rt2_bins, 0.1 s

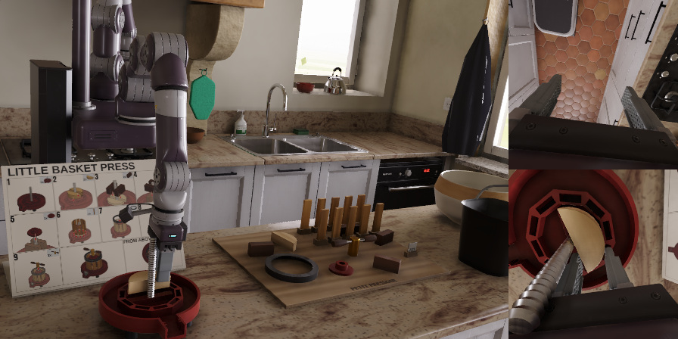R -4 -596 88, -6 3 -100, 4 100 3, 36. L 191 415 352, 0 0 -100, 0 100 0, 94. Base. Camera -381 -1597 623, 49 83 -26, 87 -49 10

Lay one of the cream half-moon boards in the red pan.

0 128 128 128 128 125 127 183 128 128 128 128 128 128 0 128 128 128
